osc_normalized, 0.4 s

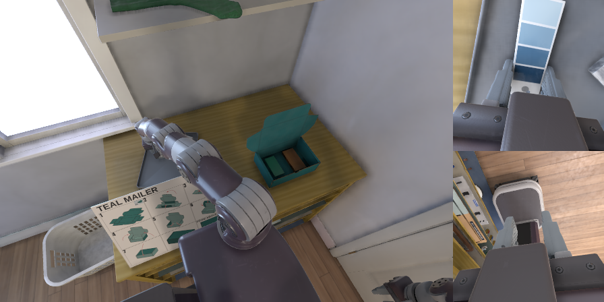R 394 -126 124, -7 0 -100, -1 -100 0, 38. L -123 733 19, 3 14 -99, 98 -18 0, 43. Base. Head 68 56. Camera -33 69 886, 21 52 -83, 93 -38 0

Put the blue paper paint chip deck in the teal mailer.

[0.000, 0.000, 0.000, 0.000, 0.000, 0.000, 0.20, 0.003, -0.001, 0.063, 0.000, 0.000, 0.000, 0.34, 0.000, 0.000, 0.000, 0.000, 0.000]
